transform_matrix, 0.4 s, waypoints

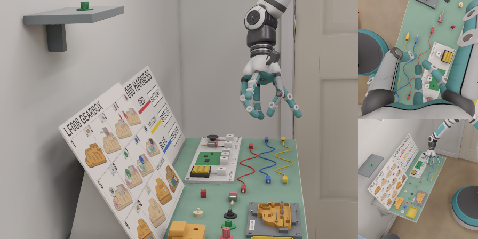R 611 14 158, 11 47 -88, 65 -71 -29, 20, tips 0 -19 145, 110 -36 131, 10 14 145, -10 14 145, -110 -36 131. Camera 1033 1455 521, -14 -96 -24, -99 15 -4
matrix: 0.755 0.645 0.114 0.611 0.533 -0.706 0.467 0.014 0.381 -0.292 -0.877 0.158; gripper: 0.020; thumb: 0.000 -0.019 0.145; index: 0.110 -0.036 0.131; middle: 0.010 0.014 0.145; ring: -0.010 0.014 0.145; little: -0.110 -0.036 0.131

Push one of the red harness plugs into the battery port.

matrix: 0.944 0.297 0.145 0.635 0.184 -0.836 0.516 0.052 0.275 -0.460 -0.844 0.135; gripper: 0.024; thumb: 0.000 -0.020 0.146; index: 0.112 -0.036 0.130; middle: 0.012 0.016 0.147; ring: -0.012 0.016 0.147; little: -0.112 -0.036 0.130
